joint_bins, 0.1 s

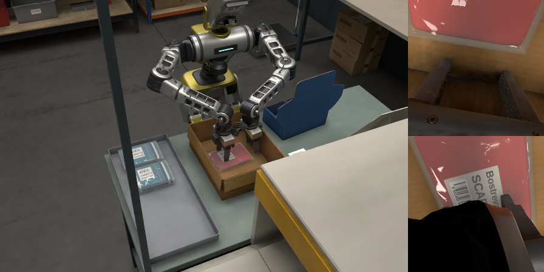R joints 102 35 -115 87 101 -72 -43, 497 -186 31, 0 0 -100, 100 3 0, 60. L joints 88 -5 -99 60 89 -89 -25, 486 -38 17, 0 15 -99, -100 0 0, 59. Torso joints 327. Base. Camera 1590 -729 1200, -69 29 -66, 39 92 0

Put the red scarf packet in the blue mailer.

131 130 126 136 128 130 133 140 128 128 128 128 128 128 128 138 127 128 128 128
